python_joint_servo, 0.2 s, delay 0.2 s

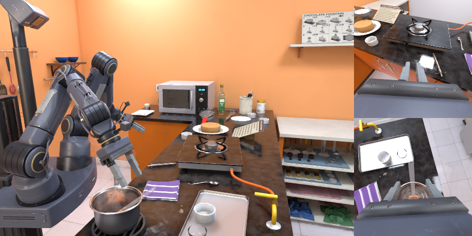R joints -75 63 -110 125 65 48 -41, 427 -261 1063, 48 -19 -86, -38 -92 0, 67. L joints -33 35 -108 143 109 72 -146, 346 399 1023, 83 10 -54, 8 -99 -7, 16. Torso joints 547. Base. Camera 608 -990 1430, -5 97 -24, 100 4 -1
right.servo_j([-1.311, 1.100, -1.927, 2.175, 1.143, 0.840, -0.709])
right.gripper.move(0.067)
left.servo_j([-0.569, 0.616, -1.882, 2.503, 1.900, 1.250, -2.554])
left.gripper.move(0.016)
torso.move(0.547)
base.move(0.000, 0.000, 0.000)

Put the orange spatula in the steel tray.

right.servo_j([-1.244, 1.117, -1.845, 2.151, 1.180, 0.808, -0.683])
right.gripper.move(0.035)
left.servo_j([-0.570, 0.617, -1.882, 2.503, 1.901, 1.250, -2.553])
